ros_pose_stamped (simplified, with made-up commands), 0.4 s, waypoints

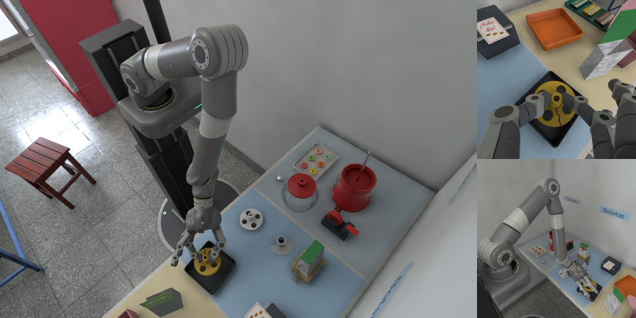R 491 -212 107, 44 -51 -74, -71 -71 7, 15, tips 0 -21 175, 30 95 176, 0 17 178, -30 94 176. Base. Camera 844 -280 1012, -49 37 -79, 70 71 -10
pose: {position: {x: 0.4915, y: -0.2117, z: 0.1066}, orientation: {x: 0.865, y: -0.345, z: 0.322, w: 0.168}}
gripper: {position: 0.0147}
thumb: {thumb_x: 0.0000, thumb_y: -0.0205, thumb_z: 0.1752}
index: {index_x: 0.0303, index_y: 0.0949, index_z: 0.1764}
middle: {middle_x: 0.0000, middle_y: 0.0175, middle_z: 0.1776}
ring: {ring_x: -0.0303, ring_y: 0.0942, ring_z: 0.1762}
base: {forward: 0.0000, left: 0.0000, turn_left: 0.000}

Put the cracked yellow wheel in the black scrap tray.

pose: {position: {x: 0.4908, y: -0.2168, z: 0.0734}, orientation: {x: 0.866, y: -0.345, z: 0.322, w: 0.168}}
gripper: {position: 0.0003}
thumb: {thumb_x: 0.0000, thumb_y: -0.0073, thumb_z: 0.1703}
index: {index_x: 0.0303, index_y: 0.0945, index_z: 0.1766}
middle: {middle_x: 0.0000, middle_y: -0.0035, middle_z: 0.1686}
ring: {ring_x: -0.0303, ring_y: 0.0943, ring_z: 0.1762}
